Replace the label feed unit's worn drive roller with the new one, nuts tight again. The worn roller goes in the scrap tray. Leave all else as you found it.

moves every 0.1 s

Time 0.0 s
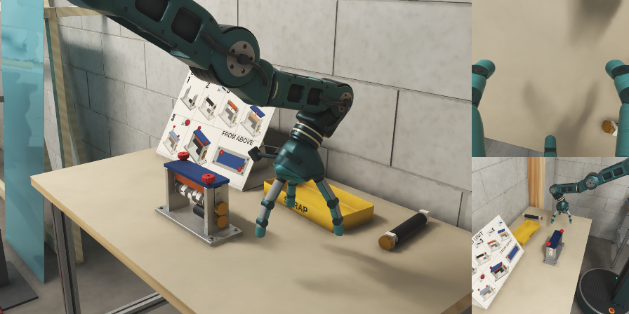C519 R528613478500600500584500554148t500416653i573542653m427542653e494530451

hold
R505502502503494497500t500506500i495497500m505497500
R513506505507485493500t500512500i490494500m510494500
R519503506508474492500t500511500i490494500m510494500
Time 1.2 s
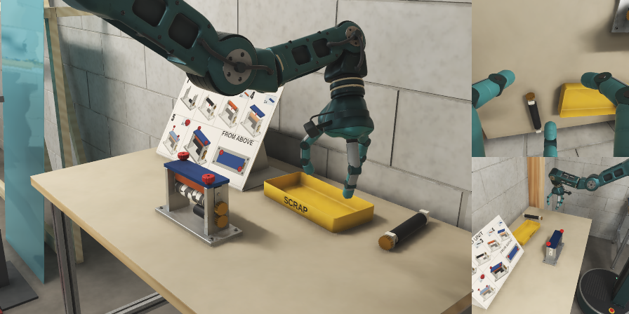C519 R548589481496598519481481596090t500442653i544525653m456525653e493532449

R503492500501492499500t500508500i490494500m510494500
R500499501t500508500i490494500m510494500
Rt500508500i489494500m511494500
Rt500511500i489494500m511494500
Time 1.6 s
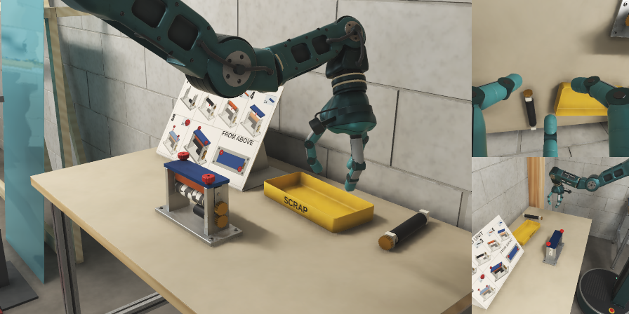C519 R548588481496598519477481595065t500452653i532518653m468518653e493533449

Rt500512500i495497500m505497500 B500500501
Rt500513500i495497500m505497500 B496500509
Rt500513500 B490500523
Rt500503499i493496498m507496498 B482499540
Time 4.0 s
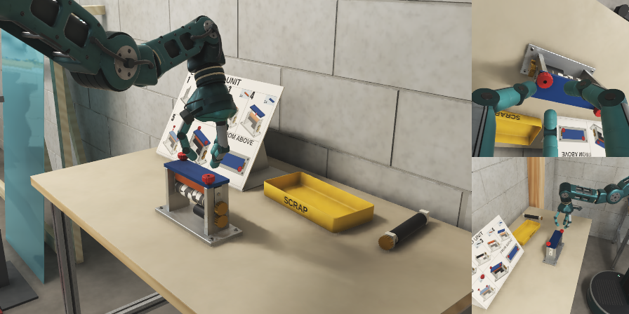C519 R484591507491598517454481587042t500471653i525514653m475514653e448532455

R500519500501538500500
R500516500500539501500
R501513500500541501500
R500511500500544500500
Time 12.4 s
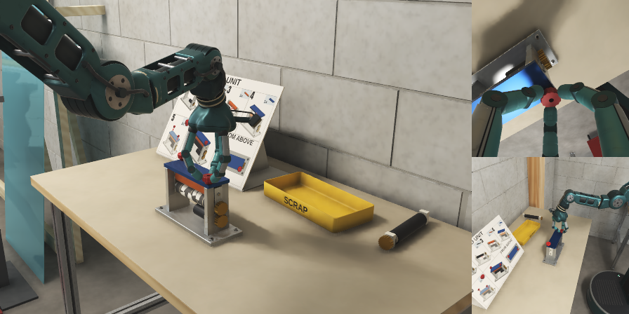C519 R485601508493598482464481409023t500481651i517510652m482510652e446542447

R499499500500457500500
R499499499500446500500t500506498i491495496m508495497
R499499499500441500500i490494496
R499499499500440500500t500508497i489494495m510494496
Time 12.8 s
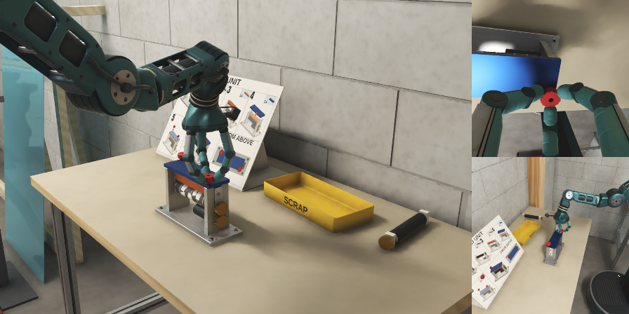C519 R484601508508598482538480409022t500481652i517510652m483510652e449539448

R499500498500440501500
R500500498500440501500
R501499498500440501500
R501499498499440500500
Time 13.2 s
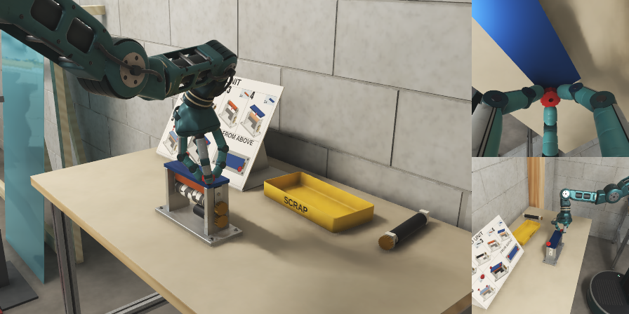C519 R484600507519598495594481471022t500481652i516510652m483510652e452533452

R501500499499440500500
R502500499499439500500
R502499499500439500500
R502499499500440500500
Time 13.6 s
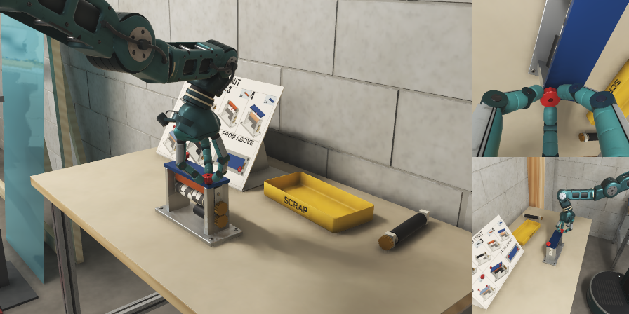C519 R484600507515598512582481554022t500481652i516509652m483510652e454525457

R503499500499440499500
R503499500499439498500
R503499501500440498500
R502499501500440499500
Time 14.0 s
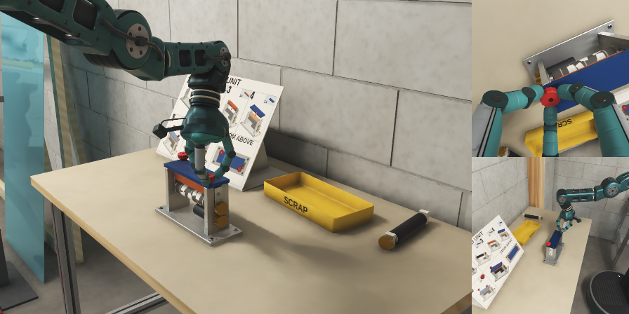C519 R484600507501598520511480597022t500481652i516509652m483510652e452525458

R502500502500440499500
R502500502500439498500
R502499502500439498500i490494495m509494495
R501499502500439498500
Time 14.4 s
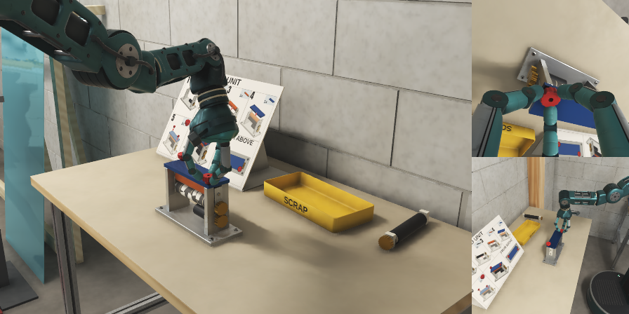C519 R485600507485598513432480571022t500481652i516509652m483510652e448532455

R501500503501439499500i490493495m509493495
R500500502501440499500i490493495m509493495
R500499502501440499500i490493495m508493496
R499499502501439499500i490493495m508493496
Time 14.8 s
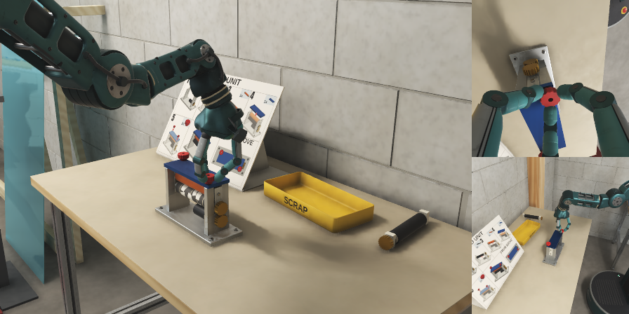C519 R485600507480598497402480492022t500481652i516509652m483510652e445539450

R499500502501439500500i491493495m508493496
R499500501501444500500i491493495m508493495
R499499501502464499500i491493495m508493495
Ri491493495m508493495
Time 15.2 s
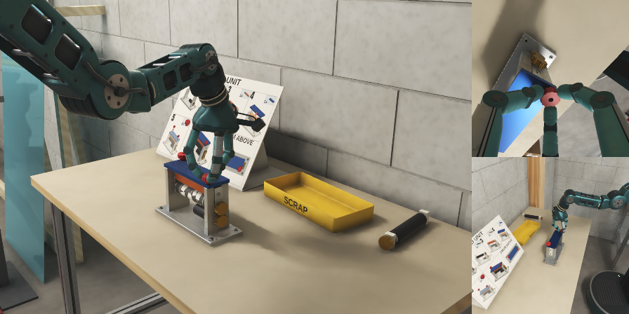C519 R485600508487598485433481428022t500481652i517510652m483510652e445542447

R500499500501498500500i490493495m508493496
Ri490493495m508493496
Rt500506498i493495496m506495497
Rt500502499i498498499m502498499
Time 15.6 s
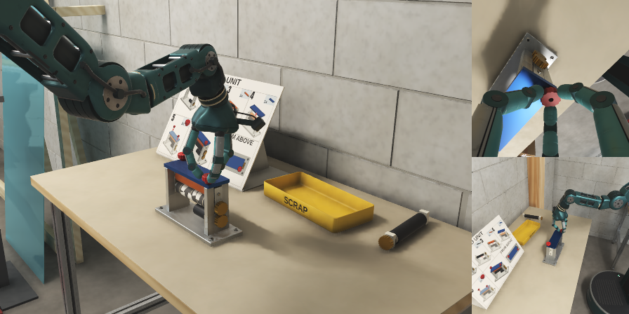C519 R485600508488598486435481427022t500481652i517510653m483510652e445542447

R499499500500502500500t500499500i501500500m500500499
R500499499500513500500t500498500m499501500
R500499499500527500500t500498500i501501500m499501500
R500499499500543500500t500498500i502501500m498501500
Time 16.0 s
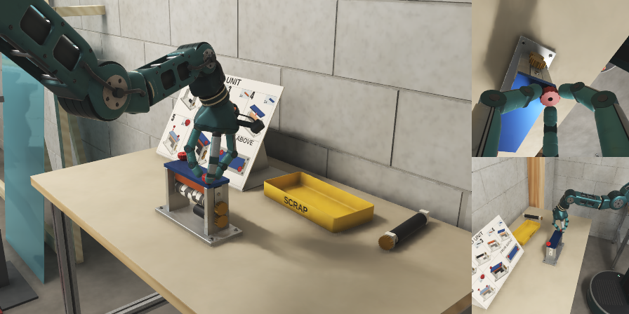C519 R485600507484598490417481447027t500478652i518511653m481511652e445542447

R500499499500554500500t500497500i504502500m497502500
R500499499500559500500i503502500m498501500
R500499499500560500500i503502500
R500500499500560500500t500499500
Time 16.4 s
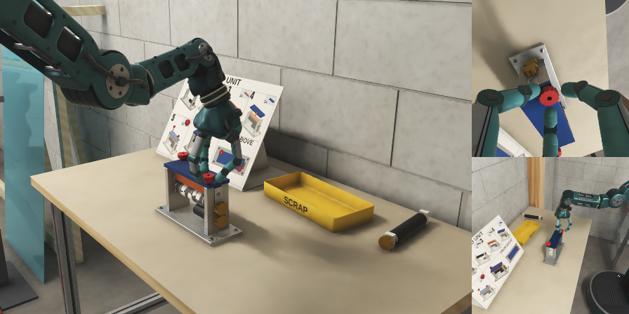C519 R484600507481598506406481528033t500476652i522513653m479512652e445539451

R500500499499560500500t500499500m499501500
R499500499499560500500t500499500
R499499500500560500500
R499499500500560500500
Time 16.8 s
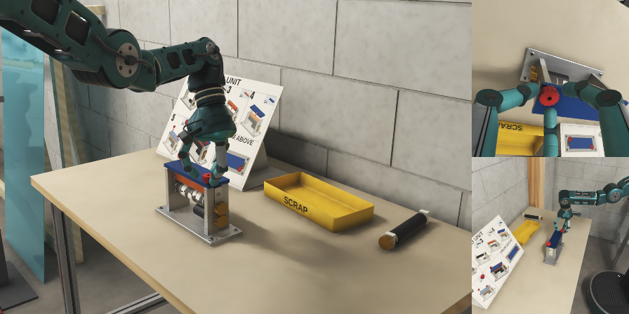C519 R484600507493598518462480590035t500475652i523513653m478513652e448531456

R499499499500560500500
R500500499500560500500
R500500500500560501500
R499500500500560501500
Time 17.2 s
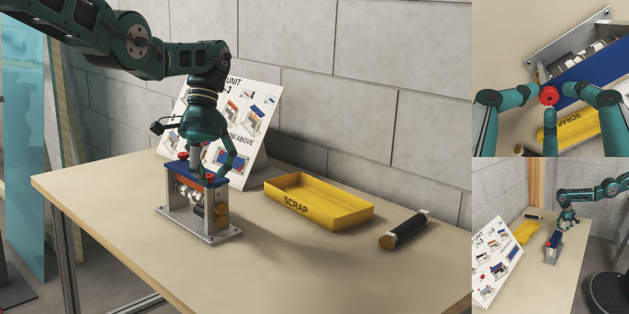C519 R484600507507598518536480591035t500475652i523513653m478513652e452525458

R499500500500560501500
R500500500500560500500
R500500501500560500500
R500500501500560500500
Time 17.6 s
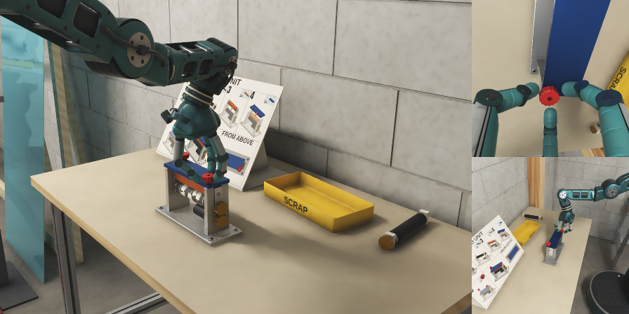C519 R484600507519598504596480520035t500475652i523513653m478513652e453527456

R501500501501560501500
R501500501501560500500
R501501501500560500500
R500501501500560500500
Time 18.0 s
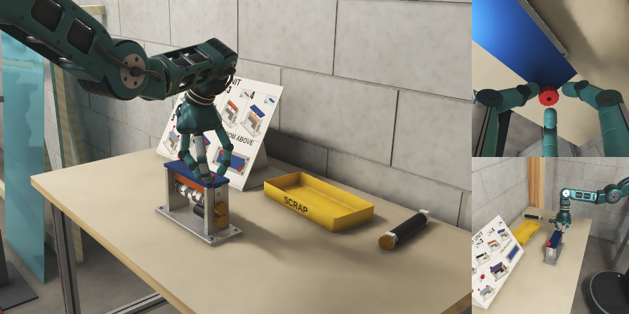C519 R485600508515598487577480439035t500475652i523513653m478513652e452535451

R500501501501560500500
R501501500501560500500
R501501500500560500500
R501501500500560500500
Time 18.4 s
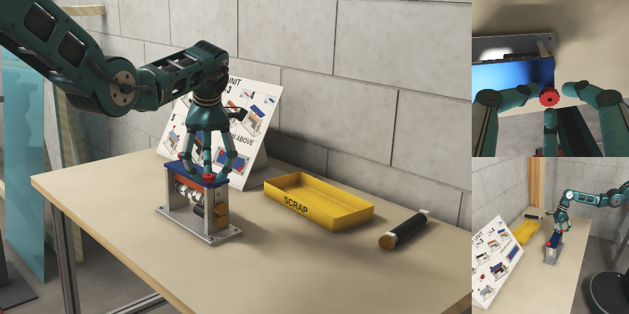C519 R485600508500598480501480402035t500475652i523513653m478513652e448540447

R501501500500555499500
R501500501501535499500
hold
R499501500500502500500
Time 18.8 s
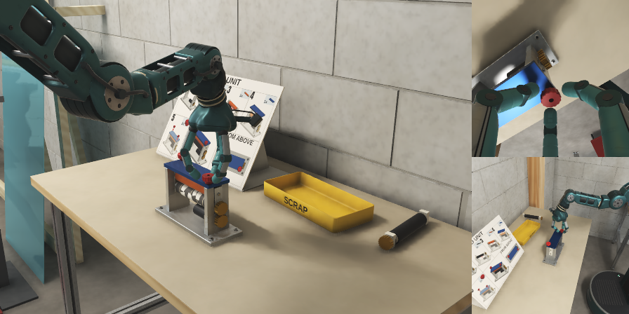C519 R485600508492598483461481410035t500475652i523513653m478513652e446542446

hold
hold
Rt500503500i497498499m501499500
Rt500505500i495497499m503498500
Rt500505500i495497500
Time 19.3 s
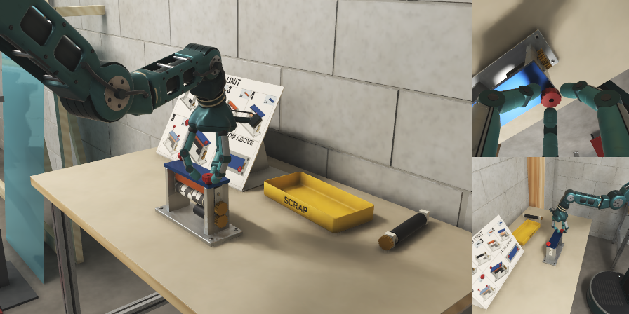C519 R485601508492598483461481410029t500478652i520511652m479512652e446542446

Rt500505500i496498500m503498500
Rt500503500i497498500m503498500
Rt500501500i499499500m501499501
Rt500503498i495497497m503498498
Rt500507496i491495495m507496496
R500500500500498500500t500508496i490494495m508495495
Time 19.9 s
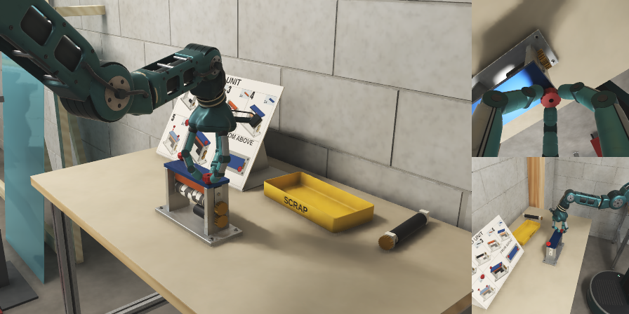C519 R485601508492598483461481410024t500481652i517510652m482510652e446542446

R499499500500487500500t500507497
R499499500500473500500t500505498i493496497m506497498
R498499499500457500500
R498499499500446500500
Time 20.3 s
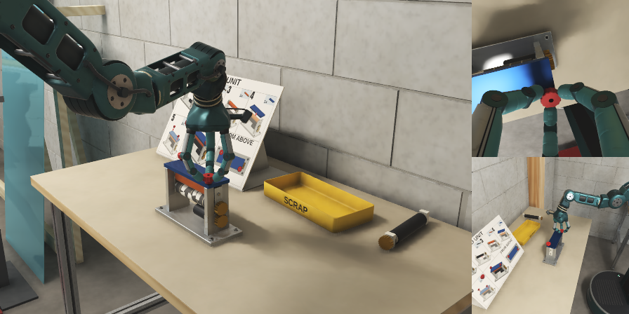C519 R484601508501598481506481402023t500481652i517510652m482510652e447542446

R498499499500441500500t500506498i492495496m507496497
R499499498500440500500t500507497i490494495m508496496
R499499498500440500500t500508497i489494495m509495496
R500499498500440500500
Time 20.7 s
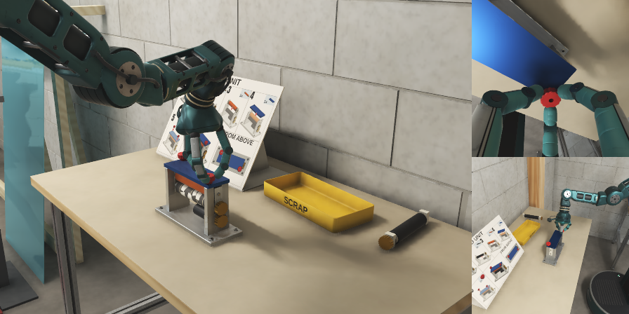C519 R484601508516598489579480442023t500481652i517510652m483510652e450537449

R500499498499440500500
R501499498499440500500
R501499498499440500500
R502499498500440500500
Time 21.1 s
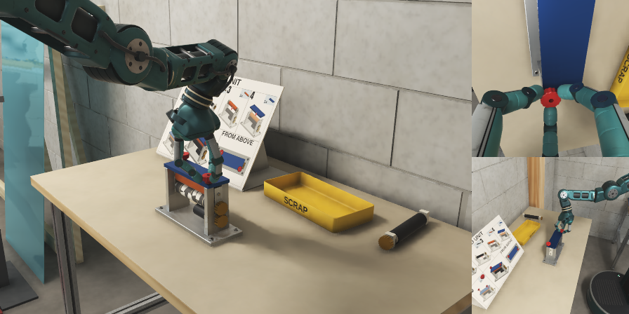C519 R484600507519598505595480524023t500481652i517510652m482510652e453530454

R502499499500440500500
R502499499499440500500
R502499500499440499500
R502499500500440499500
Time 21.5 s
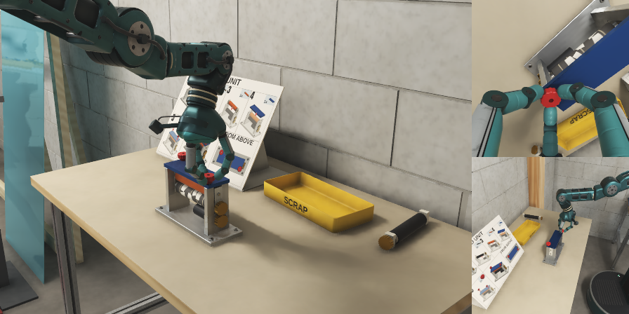C519 R484600507508598518542481589023t500481652i517510652m482510652e453524458

R502499500500440499500
R502499501500440499500
R502499502500440499500
R502499502500440500500
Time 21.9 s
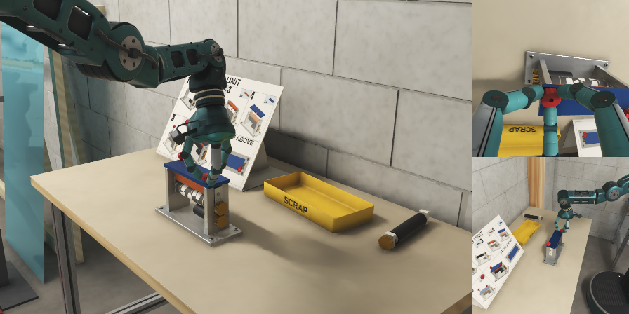C519 R485600507491598517458481589023t500481652i517510652m483510652e450529457

R501499502500439500500
R501499502501439499500
R500499502501440499500
R499499502501440500500
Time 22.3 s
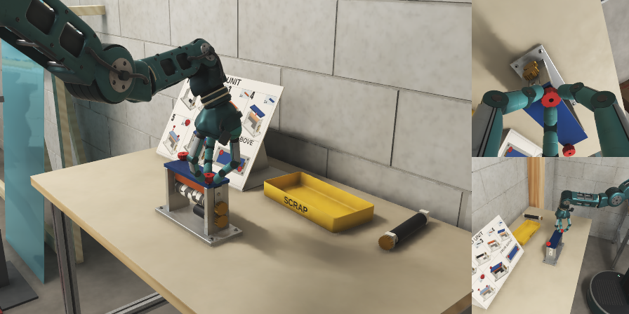C519 R485600507481598504405481524023t500481652i517510652m483510652e446537453

R499500502500440500500
R499500502501440500500
R498499501501440500500
R498499501501444500500
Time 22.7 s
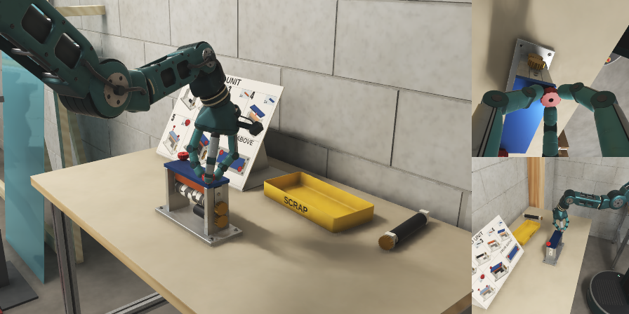C519 R485600508485598488421481442023t500481652i517510652m483510652e445541448

R499499500501464500500
hold
R499499499500498500500t500506497i492494496m507496496
Ri493495497m506496497
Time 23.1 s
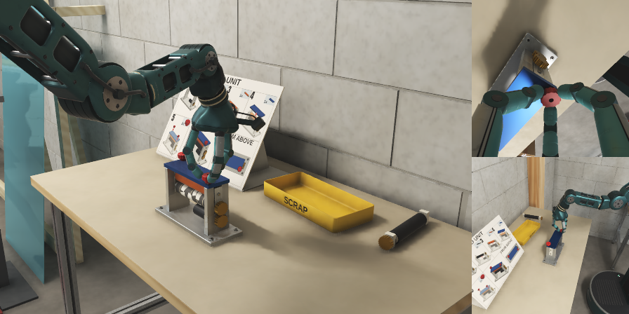C519 R485600508488598486435481426023t500481652i517510652m482510652e445542447

Rt500505498i494496497m505497497
Rt500502499i498498499m502499499
R499498499500502500500t500499500i501500500m499500500
R500499499500514500500t500499500
R500499499500528501500t500499500i502501500m498501500
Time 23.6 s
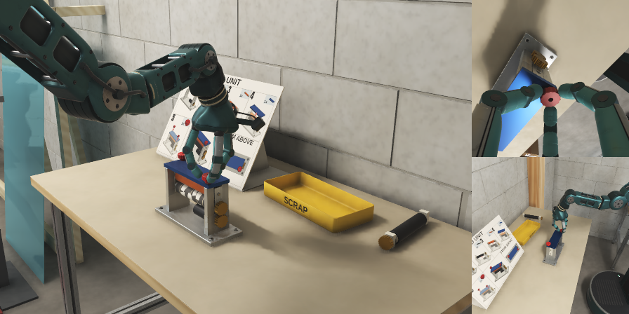C519 R485600508487598486432481429025t500479652i518510653m481511652e445542447

R500499499500543501500t500498500i502501500m498501500
R500500498500554500500t500497500i503502500m497502500
R500500498499559499500t500497500m499501500
R500499499499560500500
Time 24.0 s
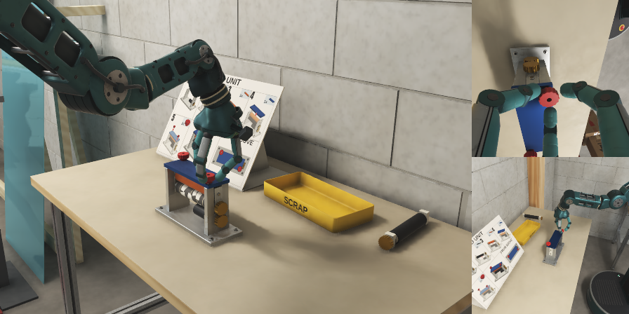C519 R484600507481598499402481496032t500476653i521512653m479512652e445540450

R500498500500560500500t500498500i501501500m499500500
R500499500500560500500
R499500499499560500500
R499500499499559500500
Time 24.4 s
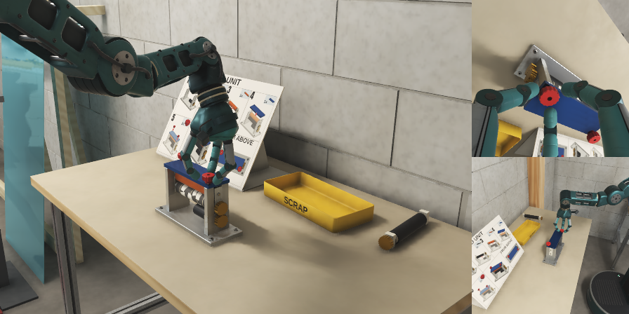C519 R484600507487598515435480574034t500474653i522513653m478512652e447533455

R499499499500559500500m499500501
R499499500500560500500
R500500500500560500500
R500500500500560501500
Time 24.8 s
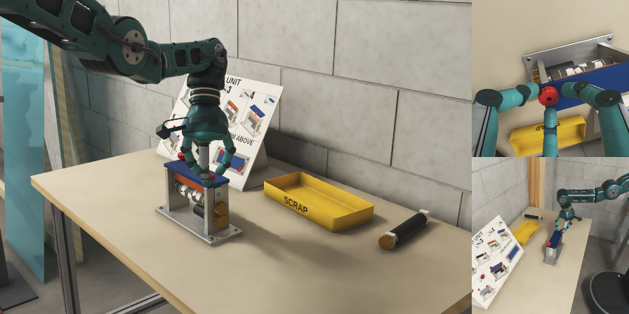C519 R484600507503598520515480597035t500474653i522513653m478513653e451526458

R499500500500560501500
R499499500500560500500
R500500500500560500500
R500500501500560501500
